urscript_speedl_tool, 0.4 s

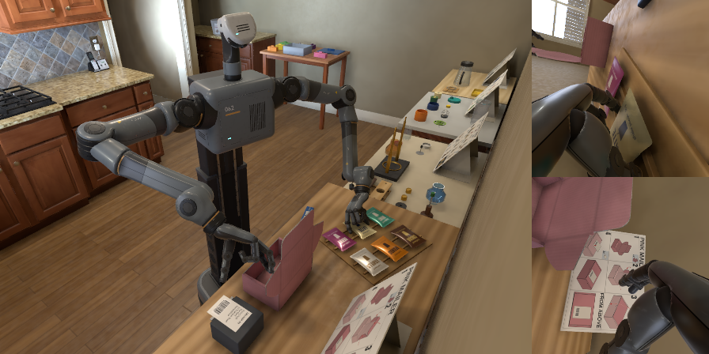R -59 671 601, 16 77 -62, 97 0 26, 96, tips 17 -13 122, 29 106 123, 6 107 125, -13 40 67. L 375 946 1086, 30 81 -49, 79 8 61, 50, tips 15 -2 123, 28 -94 124, 6 -44 75, -13 -40 67. Base. Camera 971, -1 54 84, 100 2 0

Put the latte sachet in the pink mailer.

speedl(in_tool([0.000, 0.000, 0.000, 0.00, 0.00, 0.00]), a=5) # right
rq_move(0) # right
set_thumb([0.000, 0.000, 0.000]) # right
set_index([0.000, 0.000, 0.000]) # right
set_middle([0.000, 0.000, 0.000]) # right
set_ring([0.000, 0.000, 0.000]) # right
speedl(in_tool([-0.018, -0.003, -0.026, 0.00, 0.00, 0.00]), a=5) # left
rq_move(172) # left
set_thumb([0.001, -0.050, 0.000]) # left
set_index([-0.006, 0.049, -0.001]) # left
set_middle([0.000, 0.000, -0.012]) # left
set_ring([0.000, -0.002, -0.010]) # left
set_base([0.000, 0.000, 0.000])
